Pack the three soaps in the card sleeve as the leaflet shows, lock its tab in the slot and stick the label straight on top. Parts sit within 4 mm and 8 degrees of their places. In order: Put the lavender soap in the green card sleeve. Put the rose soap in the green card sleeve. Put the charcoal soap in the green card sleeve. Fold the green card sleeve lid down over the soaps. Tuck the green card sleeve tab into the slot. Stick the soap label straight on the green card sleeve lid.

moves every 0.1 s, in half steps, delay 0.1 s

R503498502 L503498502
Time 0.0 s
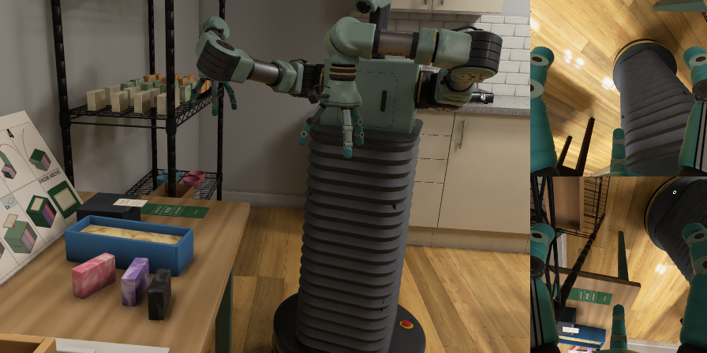C517 R460560641500600500593500464142t500418647i571541647m429541647e471518575 L545561526500600500407500536142t500582647i571459647m429459647e615506517

B500501498
B501502494
B502504489
R503496499 B504506483
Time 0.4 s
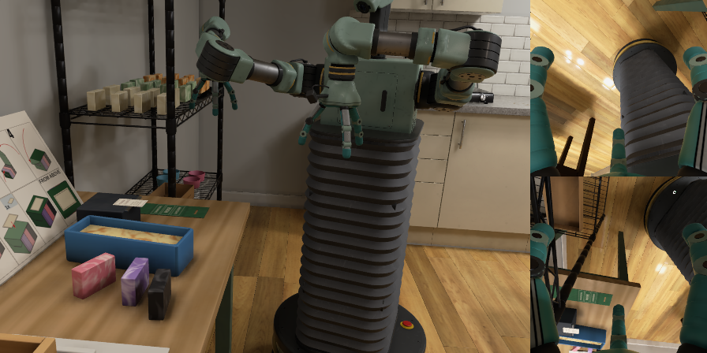C517 R461561642500600500593500463142t500418647i571541647m429541647e471518576 L544561526500600500407500537142t500582647i571459647m429459647e614506517

R503496499 L503498499 B505509477
B506511471
B507513466
B509515460
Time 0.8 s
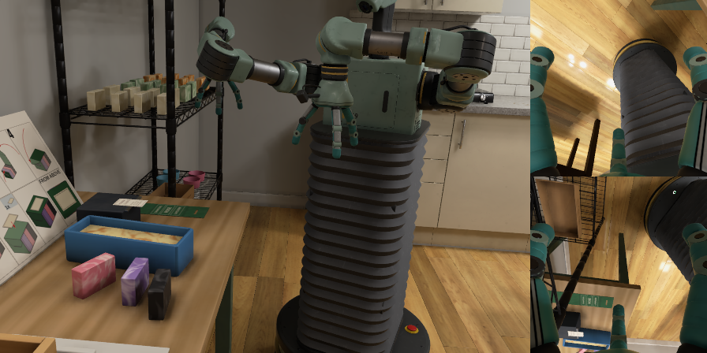C517 R465560648500600500590500457142t500418647i571541647m429541647e470518580 L539561526500600500410500544142t500582647i571459647m429459647e609507512

B510517455
B511518450
B511520445
B513522441
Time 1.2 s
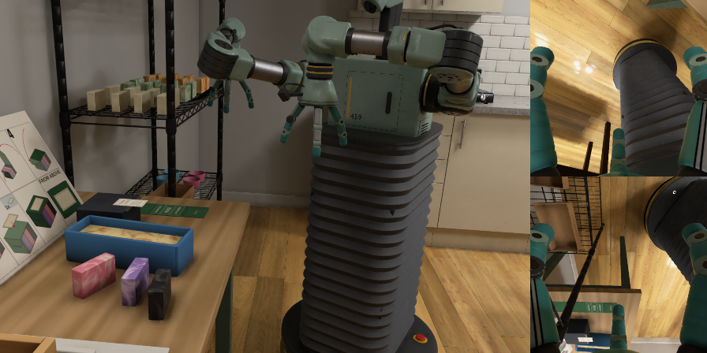C517 R474560657500600500583500445142t500418647i571541647m429541647e469518589 L531561526500600500417500555142t500582647i571459647m429459647e599507504

B514524437
B515525433
B516526429
B517527425
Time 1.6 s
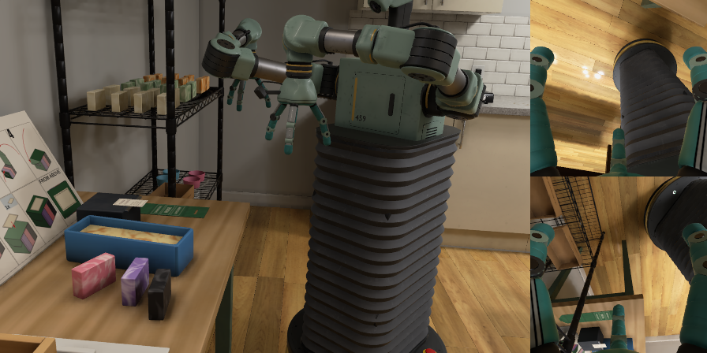C517 R488560669500600500571500430142t500418647i571541647m429541647e470518602 L519561529500600500429500570142t500582647i571459647m429459647e582506495

B517528422
B518529420
B519530418
B519531415
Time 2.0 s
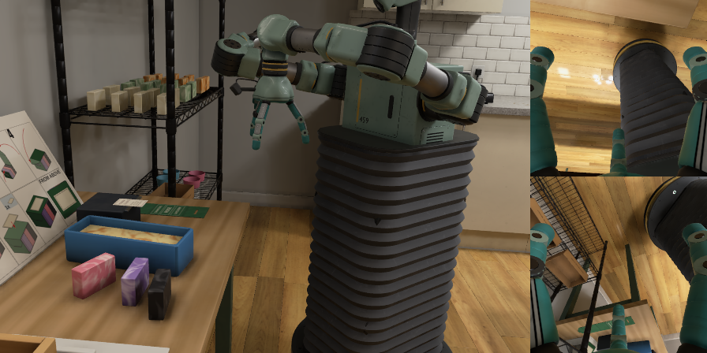C517 R507560679500600500553500415142t500418647i571541647m429541647e475518618 L505561536500600500447500585142t500582647i571459647m429459647e559507488

B519531414
B520532413
B520532412
B520532411
